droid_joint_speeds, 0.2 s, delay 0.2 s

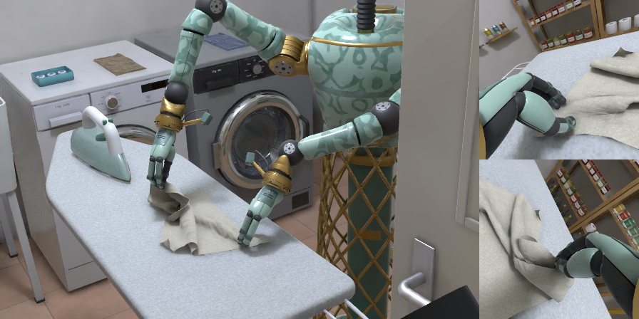R joints 151 37 -32 109 106 -13 -143, 374 -401 954, 0 0 -100, 98 -17 0, 0, tips 13 53 98, 15 59 106, 2 54 104. L joints 71 -23 80 45 32 51 -76, 468 -184 893, 12 -38 -92, -99 -7 -10, 24, tips 14 -22 104, 18 -59 105, 4 -59 105. Torso joints 728. Camera 1613 223 1642, -85 -30 -42, -31 95 -6

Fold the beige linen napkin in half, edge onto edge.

[-0.26, -0.25, 0.10, -0.31, 0.47, 0.31, 0.44, 1.00, 0.000, 0.000, 0.000, 0.000, 0.000, 0.000, 0.000, 0.000, 0.000, 0.01, 0.01, 0.00, 0.02, 0.00, 0.01, 0.00, 0.68, 0.000, 0.000, 0.000, 0.000, 0.000, 0.000, 0.000, 0.000, 0.000, -0.003]
